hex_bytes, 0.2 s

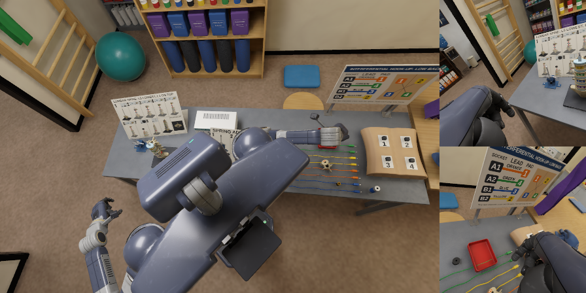R 375 977 448, -8 99 10, 84 1 54, 38, tips 15 10 125, 15 83 125, 6 44 74, -10 40 66, -21 39 59. L -612 961 152, 7 95 30, 68 17 -72, 30, tips 15 -16 124, 15 -78 125, 7 -43 74, -10 -40 66, -21 -39 59. Base. Camera 1305, -12 91 40, 99 14 0

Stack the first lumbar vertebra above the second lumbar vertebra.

62E91F9A77E67BF8E199F8008008008008008008008008008008008008008008008038047FE800800800AF2800800800800800800800800800800800800800800800800800800
